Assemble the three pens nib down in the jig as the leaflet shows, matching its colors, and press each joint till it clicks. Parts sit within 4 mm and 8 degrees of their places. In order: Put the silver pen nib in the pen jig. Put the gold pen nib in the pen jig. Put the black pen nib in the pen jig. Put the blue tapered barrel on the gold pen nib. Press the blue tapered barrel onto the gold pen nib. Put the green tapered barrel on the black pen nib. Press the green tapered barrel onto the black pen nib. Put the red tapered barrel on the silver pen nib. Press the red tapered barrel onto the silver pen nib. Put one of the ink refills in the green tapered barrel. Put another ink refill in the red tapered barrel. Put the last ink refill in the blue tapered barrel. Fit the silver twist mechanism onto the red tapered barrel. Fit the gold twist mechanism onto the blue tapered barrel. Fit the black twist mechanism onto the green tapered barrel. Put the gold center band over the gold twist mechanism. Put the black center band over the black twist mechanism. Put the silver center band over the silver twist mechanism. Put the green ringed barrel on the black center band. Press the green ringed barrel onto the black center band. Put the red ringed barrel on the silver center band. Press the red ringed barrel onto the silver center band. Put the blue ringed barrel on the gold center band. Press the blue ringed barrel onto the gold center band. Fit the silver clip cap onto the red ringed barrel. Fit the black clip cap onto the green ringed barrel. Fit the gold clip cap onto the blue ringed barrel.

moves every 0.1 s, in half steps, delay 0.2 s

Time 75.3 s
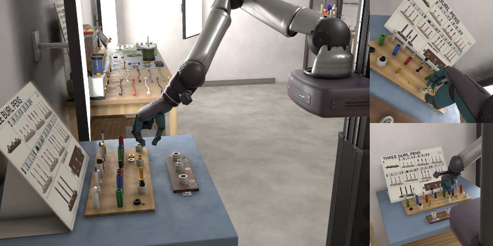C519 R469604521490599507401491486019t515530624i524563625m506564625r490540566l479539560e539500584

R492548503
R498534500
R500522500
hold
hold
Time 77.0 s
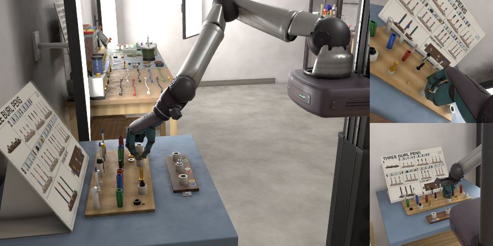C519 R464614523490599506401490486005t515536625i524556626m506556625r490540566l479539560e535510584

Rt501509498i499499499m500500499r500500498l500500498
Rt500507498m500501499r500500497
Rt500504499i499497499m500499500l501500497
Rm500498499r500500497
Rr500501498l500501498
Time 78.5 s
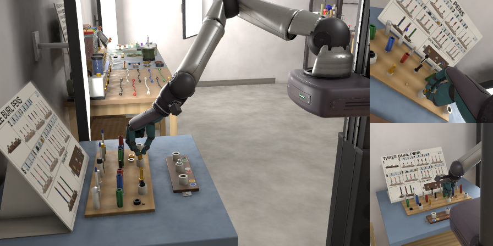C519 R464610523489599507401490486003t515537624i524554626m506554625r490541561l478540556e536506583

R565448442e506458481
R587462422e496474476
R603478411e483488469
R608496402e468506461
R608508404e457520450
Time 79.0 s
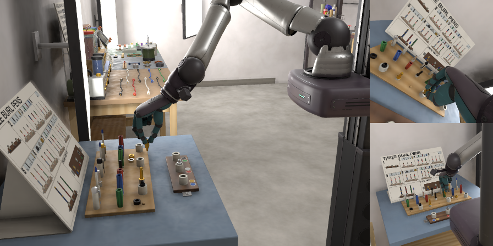C519 R471599517489599506401490486003t515537624i524554626m506554625r490541561l478540556e538497581

R600524409t501504499i500497499m500498499r500501499l501500499e449534444
R587534422e449544442
R563538444t501503499e458544454
R541534466i499498499e469538469
R523524484
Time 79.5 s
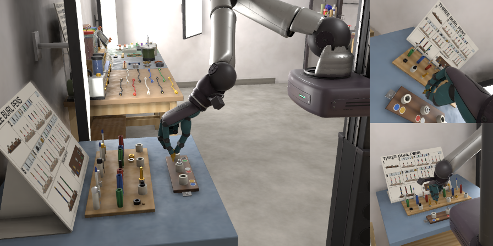C519 R490600499489599506401490486002t515537624i524553625m506554625r490541561l479540555e530500572

hold
R506506499
hold
hold
hold
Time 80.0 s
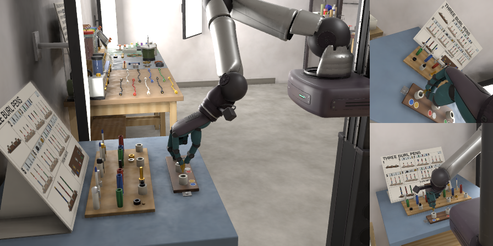C519 R497605493489599507401490486002t515537624i524553625m506554625r490542560l479540555e526505568

hold
hold
hold
R500498502
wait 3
R504506500502500504500
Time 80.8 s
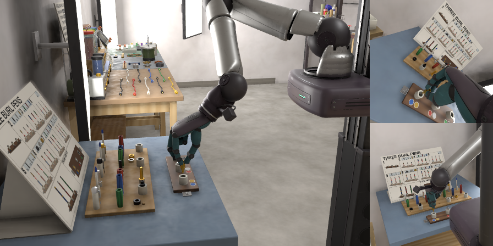C519 R497606493490599507401490486002t515537624i524553625m506554625r490542560l479540555e526505568

R504512500503500506500
R506522499503500506500
R504526502502500504500
R502528502t499503499
R502530502
R502528500
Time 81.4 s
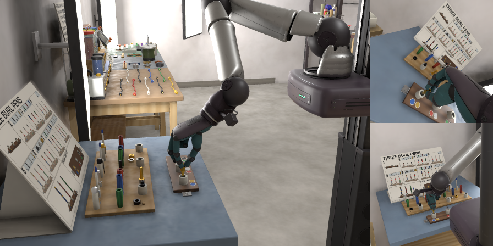C519 R497608493487599508402488486002t515537624i524553625m506554625r490542560l479540555e525508567

R502524500
R502516500
R502508502
hold
hold
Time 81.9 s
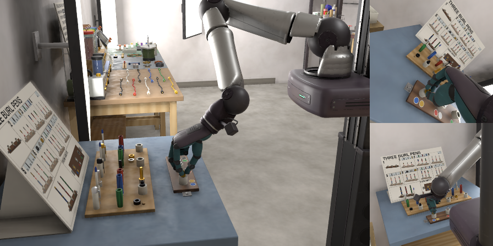C519 R497614493487599508402488486002t514537624i524553625m506554625r490542560l479540555e523512565

Rt501502500i500499500
R504498500t500501500m500499500e500506504
R504498498t500499500i500500499m500501500
R504498496t500500499i500500499m500501500
R506498497m500500499
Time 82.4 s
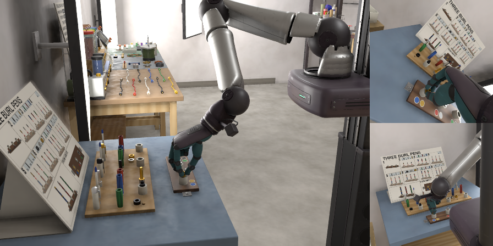C519 R497614493487599508402488486003t515536624i524553625m506554625r490542560l479540555e523512565

R506498499t500501500i500500501m500499500
R506498503i500503501m500501500r500499506l500499505
R505498508t501502500i499500500m500498499r500499505l500499504
R501498508t500501500i500503500m500500499r500500502l500500502
R499498508m500499500r500500502l500500501
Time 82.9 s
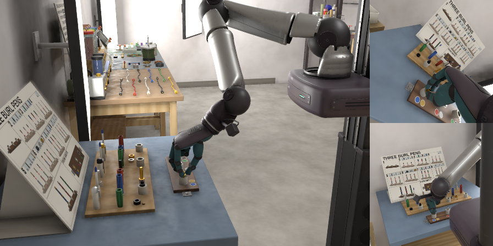C519 R498614493487599508402488486005t515537624i524555625m506557626r490541563l479539557e523513565

R496498504t500500501l500500501
R494498501
R496498496
R499498494
R503500494i500499500
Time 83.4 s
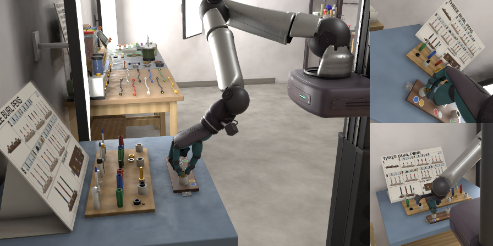C519 R497614493487599508402488486005t515537625i524557625m506556625r490541566l479539559e523512566

R506500495
R506500499t501501499
R504500504
Rt501501499
hold
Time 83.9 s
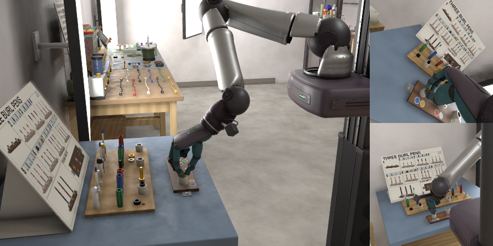C519 R497614492487599508402488486005t515537625i524556625m506556626r490541566l479539559e523513565

hold
R502498502
hold
hold
Rt500493501i500507500m500507500
hold
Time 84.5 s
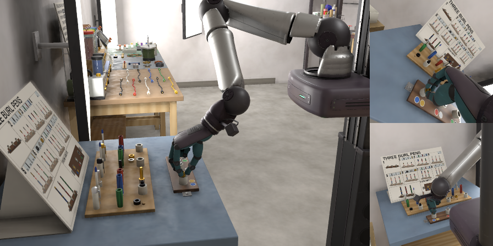C519 R497614493487599508402488486004t515537624i524556625m506556626r490541566l479539559e523512565

hold
hold
hold
hold
R502492502
R502482502
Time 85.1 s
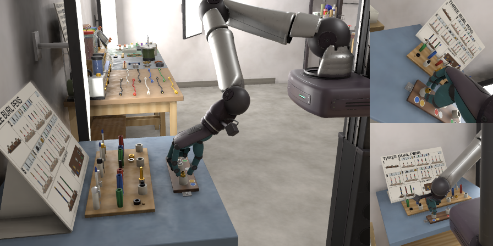C519 R497614493487599508402488486018t515531625i524563625m506563626r490541566l479539559e523512565

R498464498e508476505
R490448495e513462507
R469440485e512456501
R439442471500500498500e507460487
R410456456498500496500e498476474
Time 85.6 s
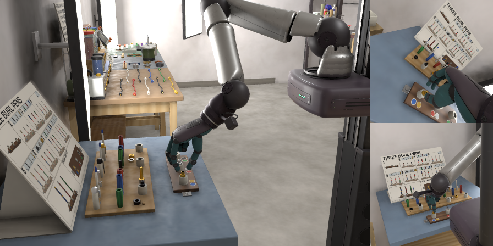C519 R497610493487599508402488486018t515531625i524563625m506563626r490541566l479539559e524509566

R389478446e485500461
R387502446496500496500
R399528453
R425544467
R454552480
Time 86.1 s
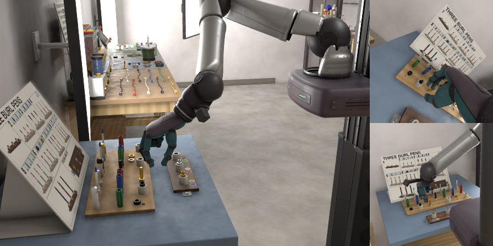C519 R478603484489599507401490486018t515531625i524563625m506563626r490541566l479539559e523506561

R479550490
R494542497e489540489
R500530500
R502518502
R502508502500500500500
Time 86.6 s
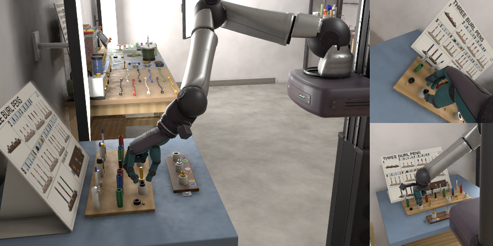C519 R470613480489599507401490486018t515531625i524563625m506563626r490541566l479539559e519513555

hold
hold
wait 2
Rt500507500i500495500m500494500
hold
Rt500507500i500494500m500494500
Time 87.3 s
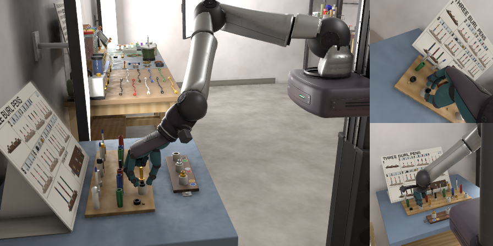C519 R470614480490599507401491486018t515531625i524563625m506563626r490541566l479539559e519516555

Rt500506500i500494500m500494500
Rt500501499i500494500m500494500
Ri499494500m500499500
Rt500508498i499498499m500498498r500500499
Rt500512497i499499499m500498498r500500497l500500498
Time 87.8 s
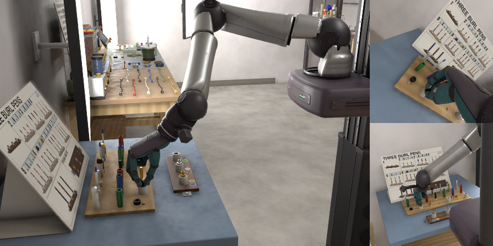C519 R470614480489599507401490486004t515536625i524555626m506555626r490541566l479539559e519515555

Rt500511498l501500497
Rt501508498r500500497
Ri499497499m500495498r500500497l501501498
Rl500501498
Rt501507498r500500497
R500496502r499501498l500501498
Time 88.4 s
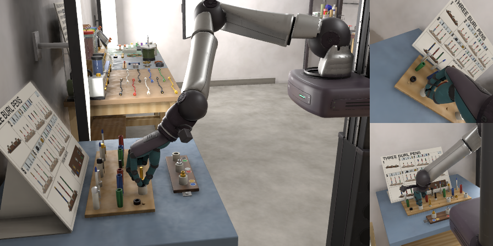C519 R470614480490599507401491486002t515539625i524555626m507556626r490541562l479540556e519515555

R500490502
R500474502
R502454502
R505440506
R507436511e516458521
R515440535
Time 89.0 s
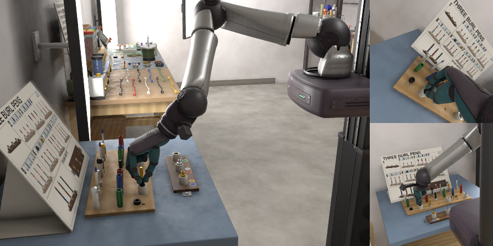C519 R470611480490599507401491486001t515539625i524555626m507556626r490541560l479541554e519513555

R528446568
R541456601
R551468622e565450603
R554480634e574458608
R556490638e582468609
